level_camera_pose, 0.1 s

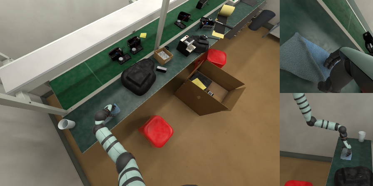R -244 846 137, 36 92 -14, -45 30 84, 44, tips 15 17 125, 23 75 125, 5 77 125, -14 78 122, -34 77 110. Base. Camera 1622, 0 93 36, 100 0 0
R439712284536592486455530584044t500500500i500500500m500500500r500500500l500500500 B500500500

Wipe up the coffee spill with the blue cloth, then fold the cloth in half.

R439712288536592486455530584046i500503500m500499500
